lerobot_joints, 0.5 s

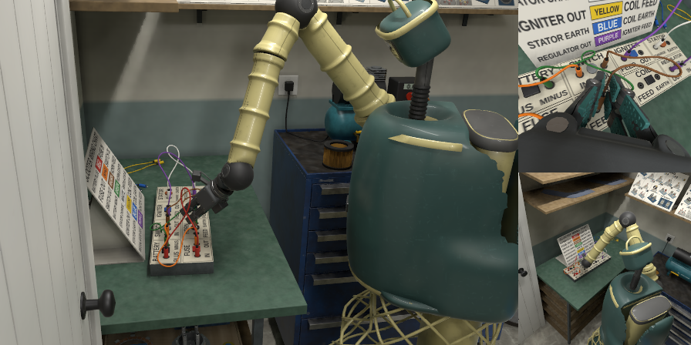R joints 144 -9 39 124 -101 -51 144, 647 47 100, 66 -25 -71, -36 -93 0, 11. Torso joints 595. Base. Camera 211 1372 813, 16 -91 -38, -98 -19 4
{"j1.pos": 143.8, "j2.pos": -8.6, "j3.pos": 38.9, "j4.pos": 123.8, "j5.pos": -100.8, "j6.pos": -51.5, "j7.pos": 144.3, "grip.pos": 10, "t1.pos": 594.9, "forward.pos": 0.0, "left.pos": 0.0, "turn_left.pos": 0.0}

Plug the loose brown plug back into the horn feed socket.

{"j1.pos": 143.3, "j2.pos": -8.4, "j3.pos": 39.0, "j4.pos": 123.7, "j5.pos": -101.1, "j6.pos": -52.0, "j7.pos": 144.4, "grip.pos": 6, "t1.pos": 595.0, "forward.pos": 0.1, "left.pos": 0.0, "turn_left.pos": 0.0}
